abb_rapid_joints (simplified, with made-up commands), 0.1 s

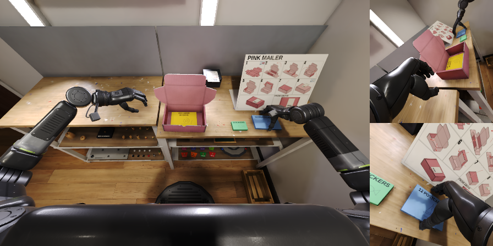R joints 11 58 -12 97 47 -57 17, 476 -454 29, 2 -3 -100, 100 -5 2, 96, tips 15 -11 123, 21 103 125, 4 106 125, -13 105 122, -28 103 103. L joints 30 57 -28 103 102 -51 -45, 472 210 142, 20 -37 -91, -45 79 -42, 36, tips 15 -21 124, 21 -72 125, 4 -72 125, -12 -73 122, -27 -75 109. Torso joints 307. Base. Head 0 54. Camera 79 -1 586, 56 0 -83, 0 -100 0
T_ROB_R: MoveAbsJ [11.3,58.5,-11.6,96.5,46.5,-56.8,17.4], v10, fine, tool0;
T_ROB_R: g_MoveTo 96.0;
T_ROB_R: Set_thumb [14.7,-11.2,123.2];
T_ROB_R: Set_index [21.2,102.8,125.2];
T_ROB_R: Set_middle [3.7,105.8,125.4];
T_ROB_R: Set_ring [-12.7,105.1,121.6];
T_ROB_R: Set_little [-27.9,103.1,103.0];
T_ROB_L: MoveAbsJ [29.9,56.6,-27.8,103.5,101.7,-50.6,-44.6], v10, fine, tool0;
T_ROB_L: g_MoveTo 36.2;
T_ROB_L: Set_thumb [15.1,-21.2,124.0];
T_ROB_L: Set_index [20.8,-72.2,125.1];
T_ROB_L: Set_middle [3.9,-72.4,125.2];
T_ROB_L: Set_ring [-12.2,-72.7,121.6];
T_ROB_L: Set_little [-27.1,-75.4,109.2];
Set_torso [306.8];
Set_base [0.0,0.0,0.0];
Set_head [-0.1,54.1];

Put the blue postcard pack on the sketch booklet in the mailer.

T_ROB_R: MoveAbsJ [10.7,57.2,-12.2,95.2,45.2,-55.0,17.2], v150, fine, tool0;
T_ROB_R: g_MoveTo 91.4;
T_ROB_R: Set_thumb [14.7,-9.2,124.2];
T_ROB_R: Set_index [21.2,98.8,125.2];
T_ROB_R: Set_middle [3.7,101.8,125.4];
T_ROB_R: Set_ring [-12.7,100.5,121.5];
T_ROB_R: Set_little [-28.0,100.8,104.0];
T_ROB_L: g_MoveTo 36.3;
T_ROB_L: Set_thumb [14.8,-21.1,124.1];
T_ROB_L: Set_index [21.6,-72.2,125.6];
T_ROB_L: Set_middle [3.8,-72.6,125.2];
T_ROB_L: Set_ring [-12.2,-73.2,121.6];
T_ROB_L: Set_little [-27.1,-76.0,109.3];
Set_base [-0.1,0.0,0.0];
